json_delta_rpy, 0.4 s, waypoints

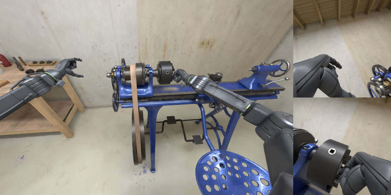R 699 -218 133, 55 44 -70, 79 0 62, 0, tips 18 37 68, 15 38 104, 5 37 62, -8 33 56, -19 33 50. L 674 298 234, 69 -49 -53, -61 0 -79, 48, tips 12 2 104, 13 -81 105, 5 -37 62, -9 -34 56, -18 -33 50. Camera 130 -6 492, 74 -6 -67, -8 -100 0

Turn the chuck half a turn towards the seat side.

{"right": {"position": {"x": 8.0, "y": 0.7, "z": -17.3}, "rotation": {"roll": -0.4, "pitch": -6.0, "yaw": 0.0}, "grip": 0.01, "thumb": {"thumb_x": -0.3, "thumb_y": 1.0, "thumb_z": -0.3}, "index": {"index_x": -2.0, "index_y": 6.1, "index_z": 2.1}, "middle": {"middle_x": 0.0, "middle_y": 0.4, "middle_z": -0.1}, "ring": {"ring_x": 0.1, "ring_y": 0.2, "ring_z": 0.3}, "little": {"little_x": 0.0, "little_y": 0.1, "little_z": -0.4}}, "left": {"position": {"x": 2.7, "y": -0.3, "z": -1.7}, "rotation": {"roll": 0.0, "pitch": 0.2, "yaw": 0.0}, "thumb": {"thumb_x": 0.0, "thumb_y": -0.9, "thumb_z": -0.1}, "index": {"index_x": 0.0, "index_y": -0.2, "index_z": 0.0}, "middle": {"middle_x": 0.0, "middle_y": 0.0, "middle_z": 0.1}, "ring": {"ring_x": 0.0, "ring_y": 0.0, "ring_z": 0.1}, "little": {"little_x": 0.3, "little_y": 0.0, "little_z": 0.1}}}
